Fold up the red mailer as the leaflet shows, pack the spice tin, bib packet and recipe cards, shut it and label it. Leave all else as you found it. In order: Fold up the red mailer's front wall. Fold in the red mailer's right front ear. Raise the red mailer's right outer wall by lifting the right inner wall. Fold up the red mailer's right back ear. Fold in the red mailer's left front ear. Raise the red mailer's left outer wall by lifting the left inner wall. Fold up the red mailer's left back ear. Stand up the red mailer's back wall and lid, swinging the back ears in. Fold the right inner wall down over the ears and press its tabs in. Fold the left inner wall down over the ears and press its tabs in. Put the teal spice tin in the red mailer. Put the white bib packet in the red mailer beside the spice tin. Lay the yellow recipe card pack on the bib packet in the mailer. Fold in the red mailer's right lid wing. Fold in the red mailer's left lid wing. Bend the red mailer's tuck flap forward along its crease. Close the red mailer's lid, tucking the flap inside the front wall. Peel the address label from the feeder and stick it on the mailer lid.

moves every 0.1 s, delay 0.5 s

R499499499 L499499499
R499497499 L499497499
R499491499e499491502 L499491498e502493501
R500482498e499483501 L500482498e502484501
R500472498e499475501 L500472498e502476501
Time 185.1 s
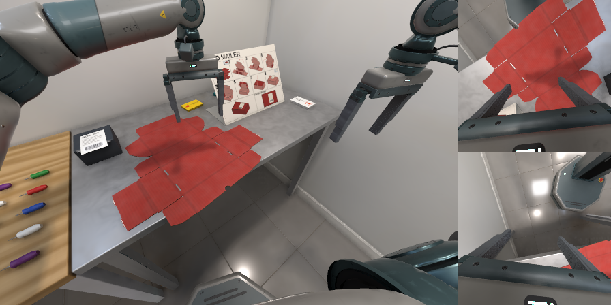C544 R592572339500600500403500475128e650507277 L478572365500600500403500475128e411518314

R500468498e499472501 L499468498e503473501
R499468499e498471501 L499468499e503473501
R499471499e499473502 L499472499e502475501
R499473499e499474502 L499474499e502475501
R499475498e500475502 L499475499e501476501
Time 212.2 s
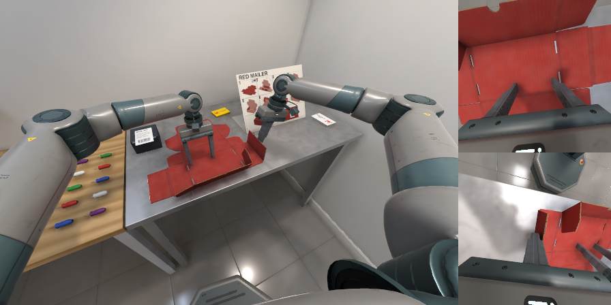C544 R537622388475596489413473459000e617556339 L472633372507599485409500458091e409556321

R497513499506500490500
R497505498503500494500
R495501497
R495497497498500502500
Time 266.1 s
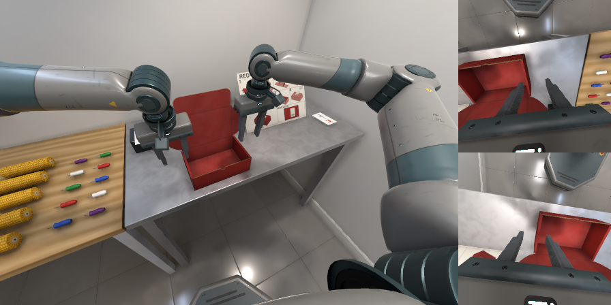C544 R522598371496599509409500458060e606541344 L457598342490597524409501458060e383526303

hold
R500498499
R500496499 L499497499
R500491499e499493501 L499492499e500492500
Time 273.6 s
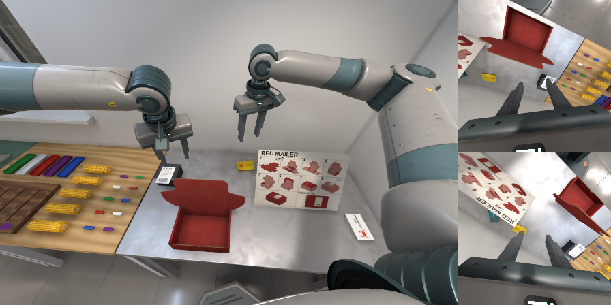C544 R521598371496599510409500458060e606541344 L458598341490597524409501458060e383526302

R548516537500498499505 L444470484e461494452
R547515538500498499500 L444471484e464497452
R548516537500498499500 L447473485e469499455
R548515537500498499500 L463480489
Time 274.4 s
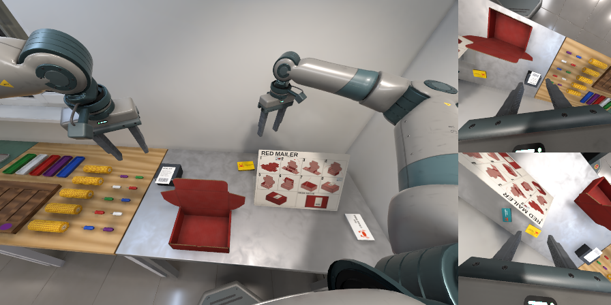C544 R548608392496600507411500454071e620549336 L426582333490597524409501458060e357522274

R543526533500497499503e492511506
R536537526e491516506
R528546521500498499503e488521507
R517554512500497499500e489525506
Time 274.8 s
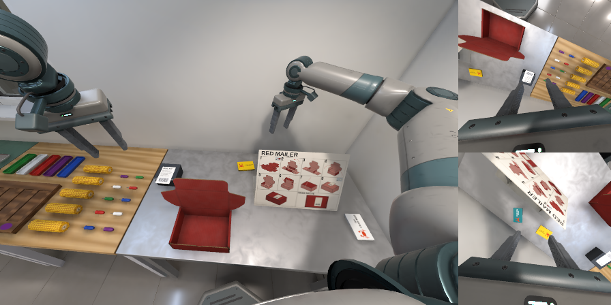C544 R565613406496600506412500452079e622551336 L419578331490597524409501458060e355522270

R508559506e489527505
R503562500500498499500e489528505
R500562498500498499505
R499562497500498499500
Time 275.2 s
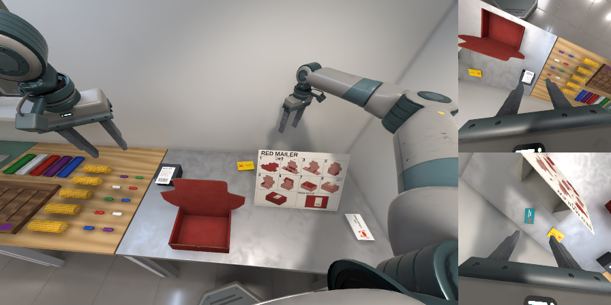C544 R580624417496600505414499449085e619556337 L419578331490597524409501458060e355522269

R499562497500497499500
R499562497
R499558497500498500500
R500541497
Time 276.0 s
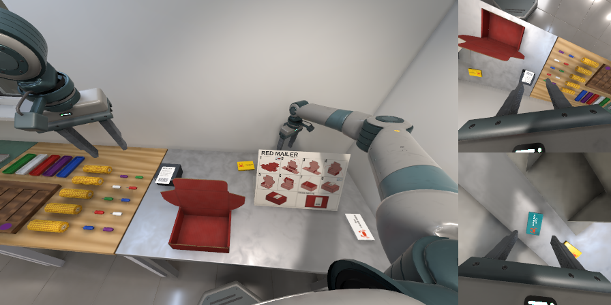C544 R583666419498600503417500444090e611576339 L419578331490597524409501458060e355522269

hold
hold
hold
hold
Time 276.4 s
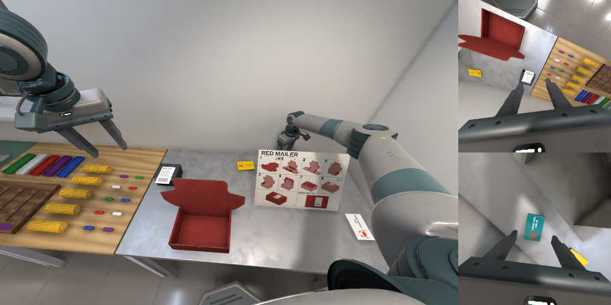C544 R583675418498600502418499443093e610579339 L419578331490597524409501458060e355522269

hold
R499497499
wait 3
R502518498501501500500e491509502
R503537497501502500500e483520504
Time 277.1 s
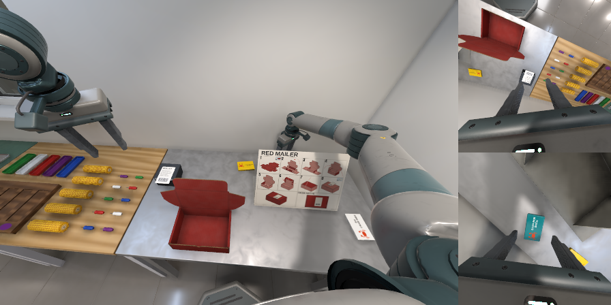C544 R583674418498600502418500443093e610579339 L419578331490597524409501458060e355522269

R503548496
R502545498
R501533498
R500522498500500499497
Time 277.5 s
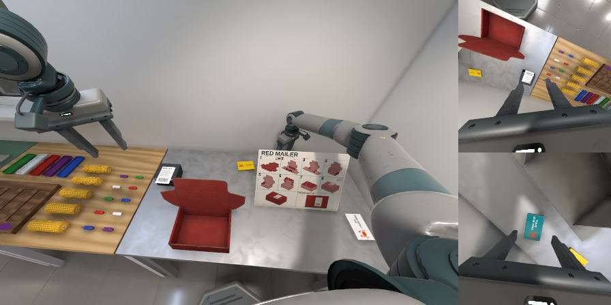C544 R583675419498600503418500443093e609579340 L419578331490597524409501458060e355522269

R500510499
R499503499500500500497
hold
R500499498501500500497
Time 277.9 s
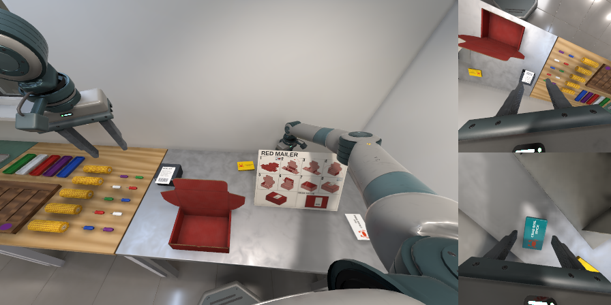C544 R584691418498600503417500445093e603588340 L419578331490597524409501458060e355522269

hold
R500499498500500500497
hold
R499498498500500500497
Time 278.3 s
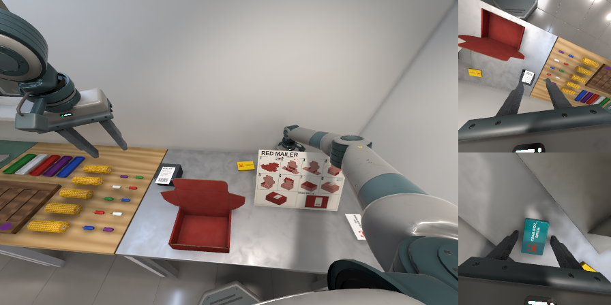C544 R584694418498600502417500445087e601590340 L419578331490597524409501458060e355522269

hold
R500498498500500500497
R500498499500500500500
R500498499500500500497
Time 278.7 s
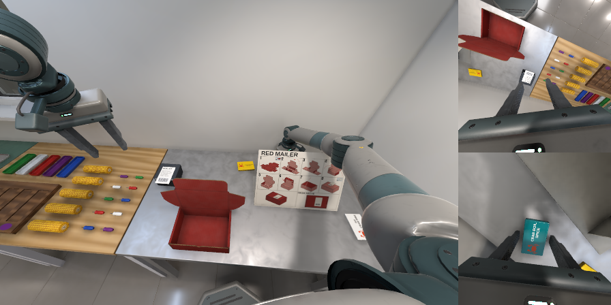C544 R584695418498600503417500445081e601590340 L419578331490597524409501458060e355522269

hold
R500498498500500500497
hold
R500498498500500500497
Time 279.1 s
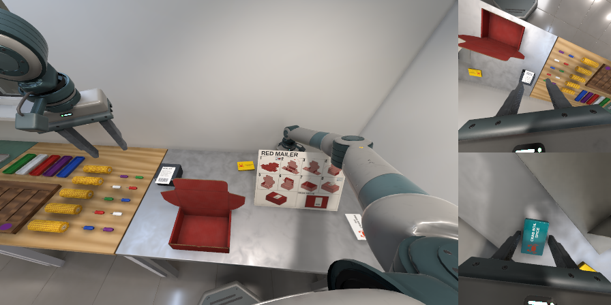C544 R584694418498600503417500445075e601590340 L419578331490597524409501458060e355522269

hold
R499499499500500500497
hold
R499499498500500500497
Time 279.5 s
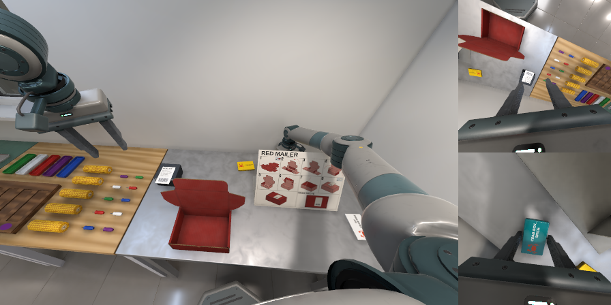C544 R584694418498600503417500445069e601590340 L419578331490597524409501458060e355522269

R500498498
R500498498501500500497
hold
hold
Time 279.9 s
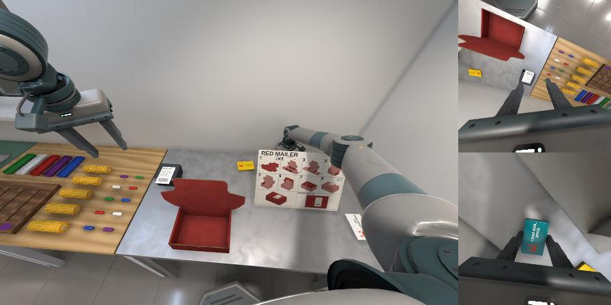C544 R584694418498600502417500445063e600590340 L419578331490597524409501458060e355522269

hold
R500495498
R500476498
R499453498
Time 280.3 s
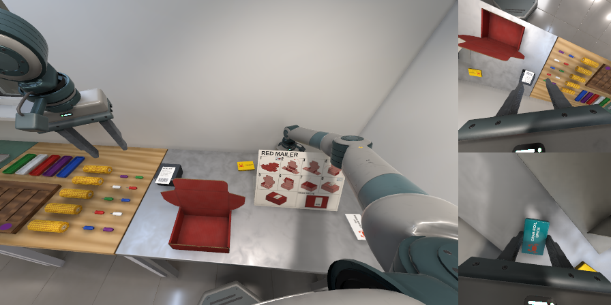C544 R584694418498600503417500445060e601590340 L419578331490597524409501458060e355522269

R498436498500502500500e523463501
R497431495500504500500
R495431492500505500500
R493431489500505501500
R492432486500505501500
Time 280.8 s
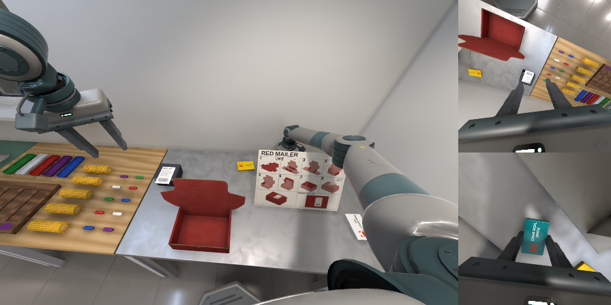C545 R584691418498600503417500445060e605586339 L419578331490597524409501458060e355522269

R493433482500505501500e520468493
R492434479500505500500
R492434477500505500500
R491435476500505500500
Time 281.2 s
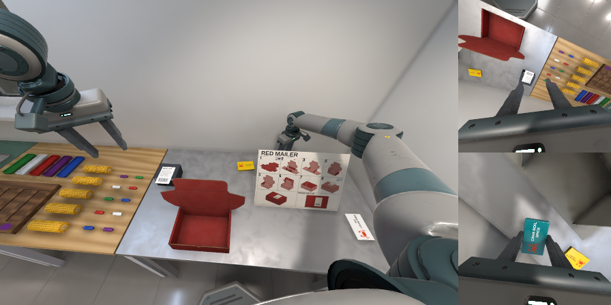C544 R583668417498600504414501448060e615573337 L419578331490597524409501458060e355522269

R490436476500505501500
R485440473500505501500
R478446469500505501500e506478494
R467460463500505500500
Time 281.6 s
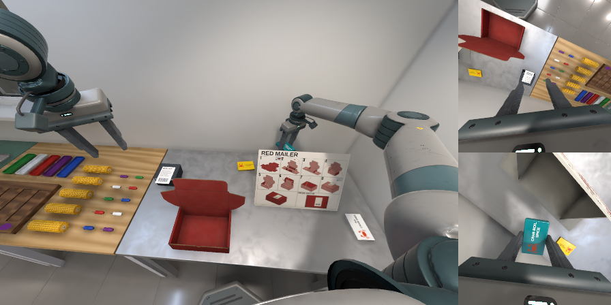C544 R580645411498600505411501453060e624562333 L419578331490597524409501458060e355522269

R457475458500505500500
R451487455500505500500
R448493455500505501500
R447495455500505501500e485496512
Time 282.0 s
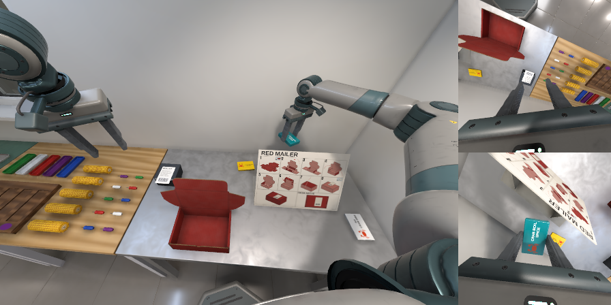C544 R576624403498600506409500459060e629554329 L419578331490597524409501458060e355522270

R447496454499505501500
R447496454499505501500
R447496454500505501500
R447497454500505501500
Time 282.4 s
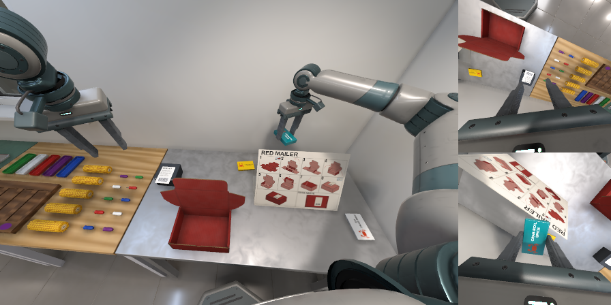C544 R563615389498600507406501465060e628551330 L419578331490597524409501458060e355522270

R448497453500505501500
R449497453500505501500e461495523
R450497452500505500500e457494524
R451498452500505500500e453494524
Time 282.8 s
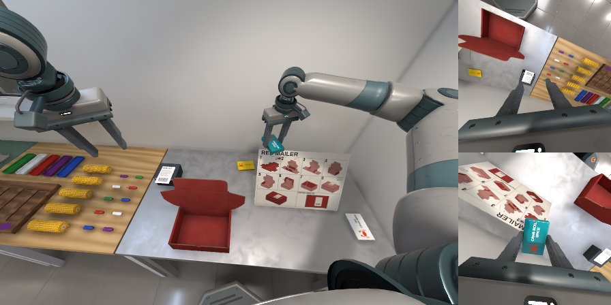C544 R545614374498600507404501471060e622550335 L419577331490597524409501458060e355522270

R452499451500505500500e450496523
R452499452500505501500e446496521
R452498451500504501500
R452497452500504501500
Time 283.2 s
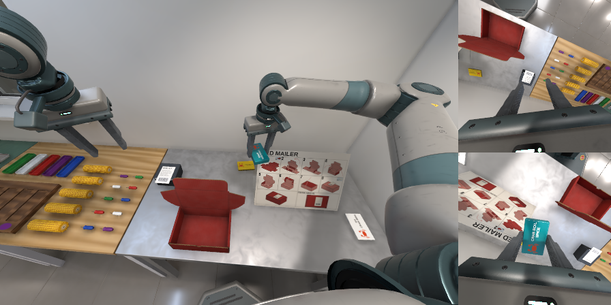C544 R527613359498600509403500477060e610549342 L419578331490597524409501458060e355522270

R452498452500505501500
R452499451500505501500
R453501452500505500500
R458512456500505500500
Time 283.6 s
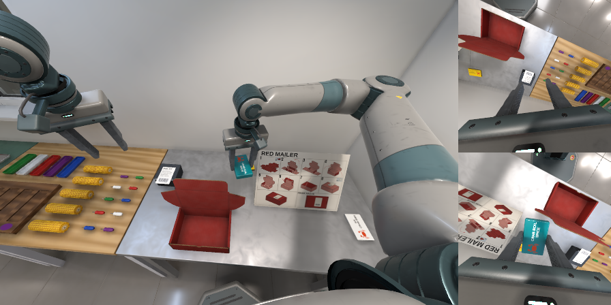C544 R510613343499600509401501483060e592547350 L419578331490597524409501458060e355522270

R466527462501506500500
R481545474501506501500
R495557485501506501500
R505564493500505501500
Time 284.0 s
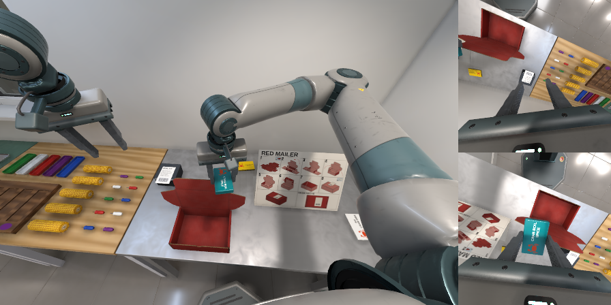C544 R493613326499599510401500488060e567545355 L419578331490597524409501458060e355522270

R508566496500505501500e505549498
R508566497500505501500e507548496
R507566496501505501500e505546494
R506566496501505500500
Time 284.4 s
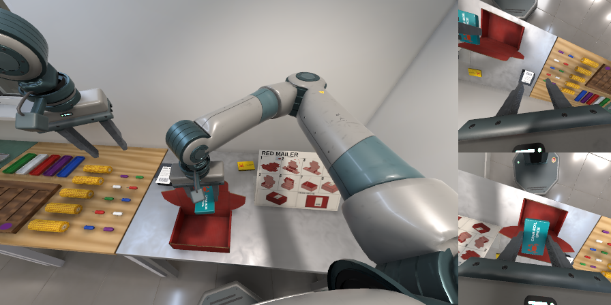C544 R482624315501599511400501495060e551554356 L419578331490597524409501458060e356522270

R506562496501504500500
R505543497
R504521498
hold
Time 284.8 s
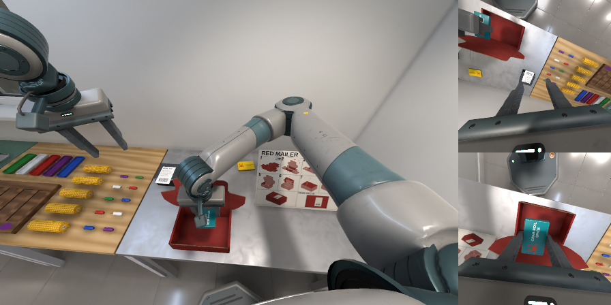C544 R484647313501599511400500502060e552571354 L419578331490597524409501458060e355522270

hold
hold
hold
R501499500
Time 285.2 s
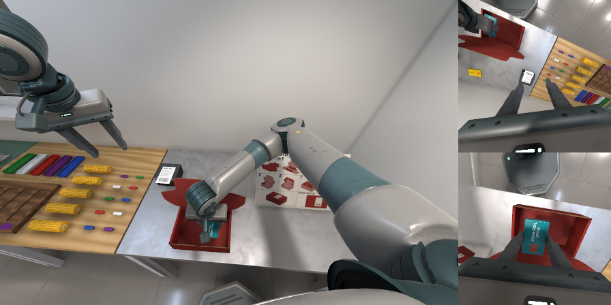C544 R486666313501599512400501506060e553583351 L419578331490597524409501458060e355522270

L503499500
hold
hold
hold
hold
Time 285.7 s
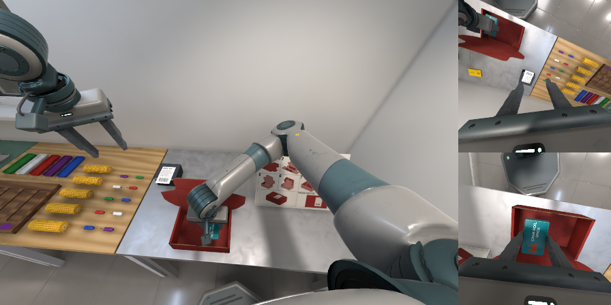C544 R486667313501599512400500506060e553584351 L419578331490597524409501458060e355522270

R501521500
R500542502
R501557501e503534489
R501556501e502532488
R502545500e501525490
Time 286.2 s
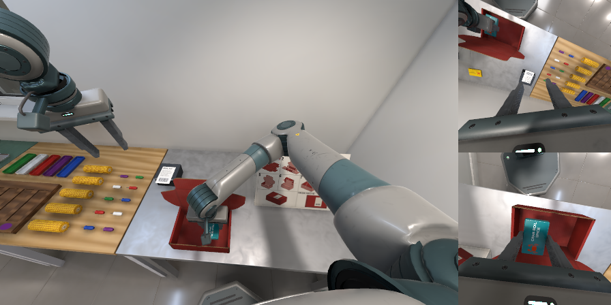C544 R486667313501599512400500506060e553584351 L420578331490597524409501458060e355522270

R502533499e502519492
R501519499e501511495
R501511499500500501512e501506497
hold
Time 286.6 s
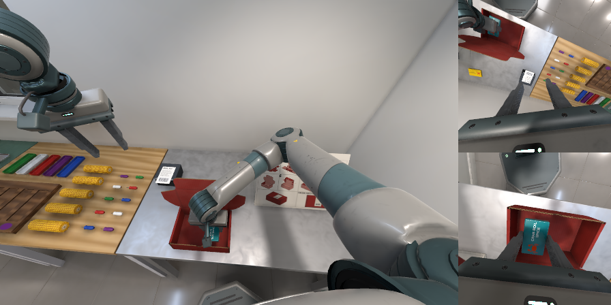C544 R485681313502599512400501506060e554593348 L419578331490597524409501458060e355522270

L502499499
hold
R501497499
R501487499
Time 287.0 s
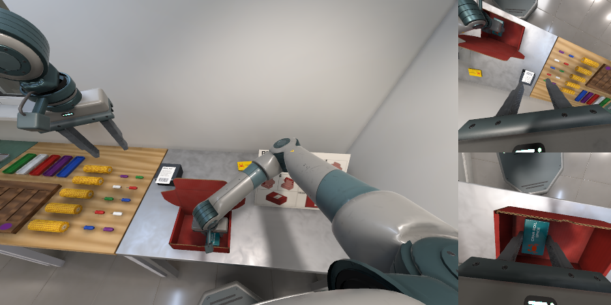C544 R486692313501599512400501506060e554599346 L420578331490597524409501458060e355522270

R501475499
R501463499
R501457499500500500503e498474510
R501454499e496471510
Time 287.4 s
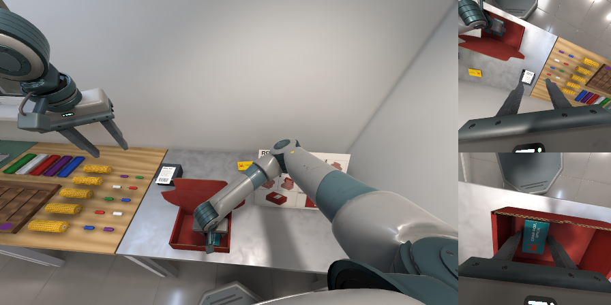C544 R485693313501599512400500506072e554599346 L420578331490597524409501458060e356522270

R501453500500500500503e498470510
R501453499e498470509
R502456500
R502469499
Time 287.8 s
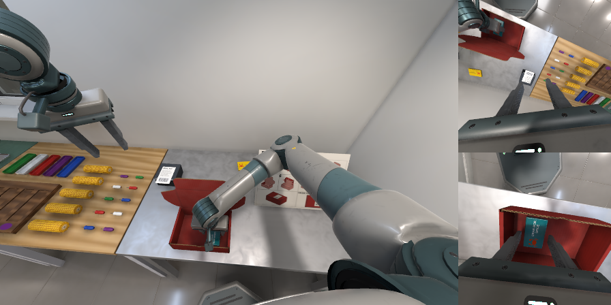C544 R485683313500599512400500506073e555594348 L420578331490597524409501458060e356522270

R502484499
R501495499
hold
hold
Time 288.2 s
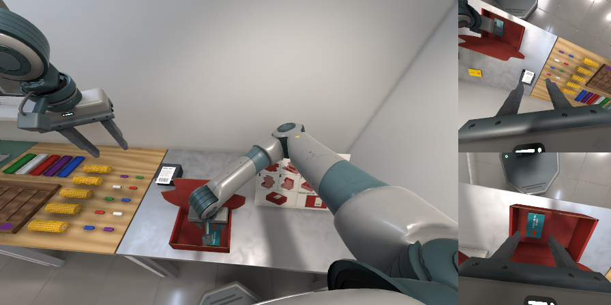C544 R485667313500599512400499506076e554583352 L420578331490597524409501458060e356522270

hold
hold
R502500499
hold
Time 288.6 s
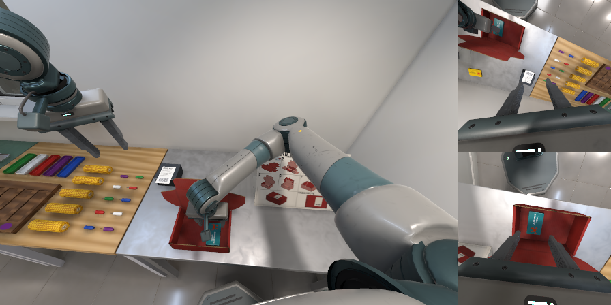C544 R485663313500599512400500506076e554581352 L420578331490597524409501458060e356522270

R503500500
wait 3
R523502505502500500503
R545505510503500500504
R562508515503500500500e563496498
R567508516503500500500e569493495
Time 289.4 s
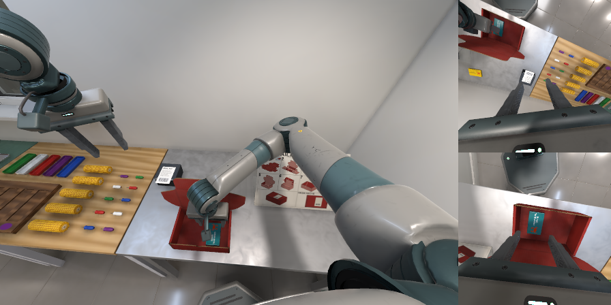C544 R486663314501599512400500506076e554581352 L420578331490597524409501458060e356522270

R567508516503499499500e572492492
R567508516503499499504e573492486
R566508515503499499500e574491481
R566508516504500499500e574489477
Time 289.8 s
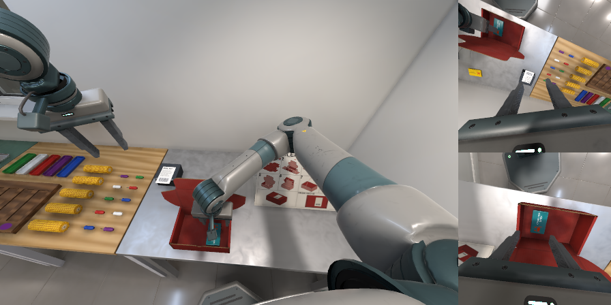C544 R495664316501599514400500506080e567581352 L420578331490597524409501458060e356522270

R566508516e573488471
R566508516504500500504e573486466
R566508516503500500500e571485460
R566508515504500500500e568484456
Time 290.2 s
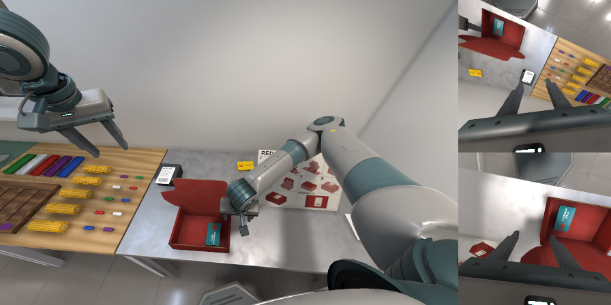C544 R517667322501599517400500505084e592578348 L420578331490597524409501458060e355522270

R566507515503500499500e565485451
R566506513504500499505e564491442
R567502508504500499500
R567499502
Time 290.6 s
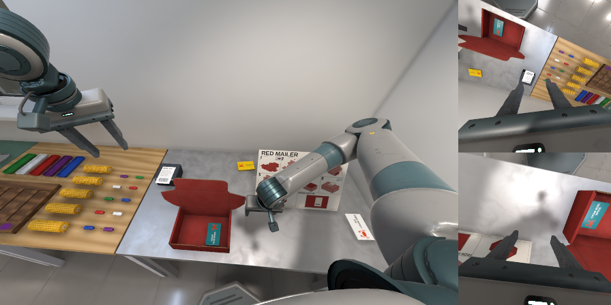C544 R540670328501598521400500505088e618573336 L420578331490597524409501458060e355522270

R567495496503499500500
R567493492504499500504
R567492491
R567492490504500499500
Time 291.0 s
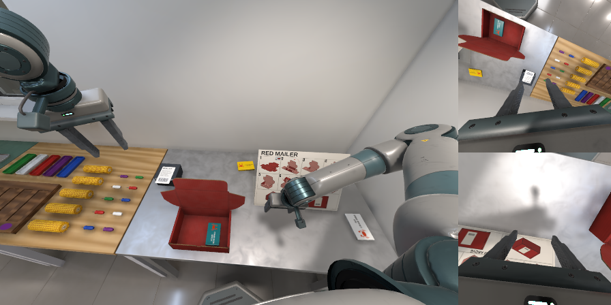C544 R562673333501597525400500505093e640569317 L419578331490597524409501458060e355522270

R566493490504500499500
R566494489504500499504
R566498489503500499500
R565502487503500500500
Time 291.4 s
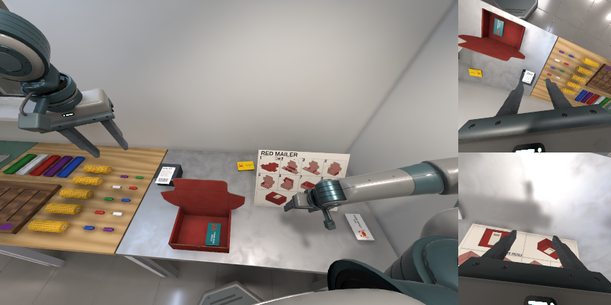C544 R586672332500596529400499504097e657563290 L419578332490597524409501458060e355522270

R560506480504500500500
R555508473504500500504
R552508475504500499500
R554505484504500499500e499487472
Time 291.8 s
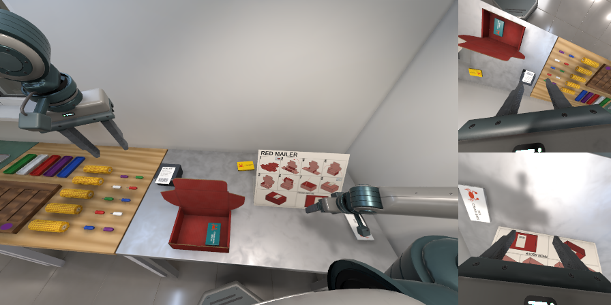C544 R609670329501595532400500503101e665556265 L419578332490597524409501458060e355522271

R559502498504500499500e499485486
R559500508e499486499
R543499509502500500500e499490507
R522499506501500500503
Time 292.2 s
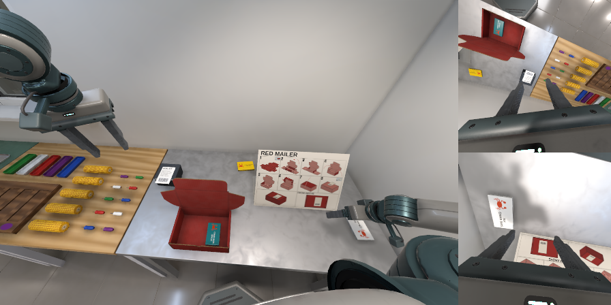C544 R630673322501593536400499503105e666549248 L419578332490597524409501458060e355522271

R506498501
hold
hold
hold
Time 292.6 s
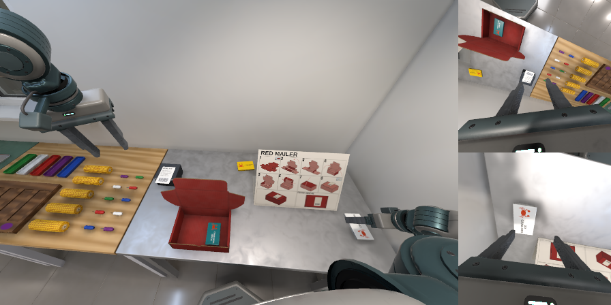C544 R650674322501592540400500503105e665544246 L419578332490597524409501458060e355522271

hold
hold
hold
hold
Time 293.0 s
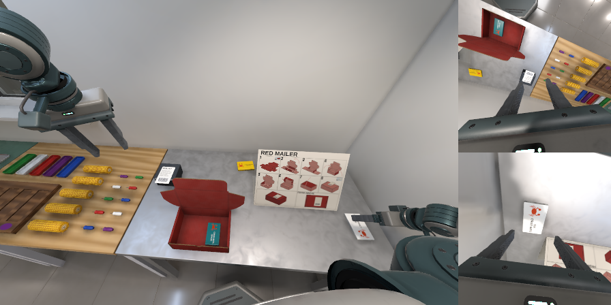C544 R653673323501591540400500503108e665543246 L419578332490597524409501458060e355522271

L498499498
R498498498 L496499497
R498499498
R498499498
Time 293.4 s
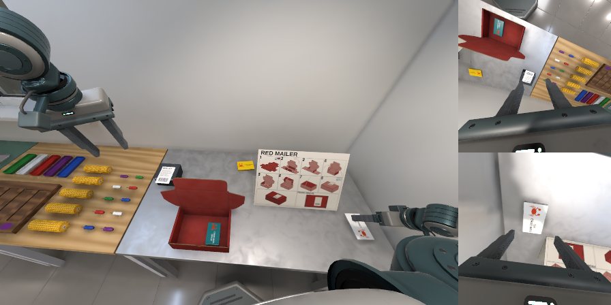C544 R653673323501591540400500503108e665543246 L419578332490597524409501458060e355522271

hold
hold
R500502498499500500500
R503519497494500500500
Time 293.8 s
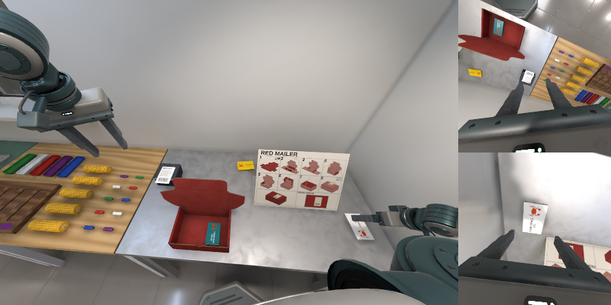C544 R652673323501591540400500503108e665544246 L419578332490597524409501458060e354522270

R505537496488501500500
R504547497489501500500 L499500499
R502546498
R500534498
R500521498499500500497
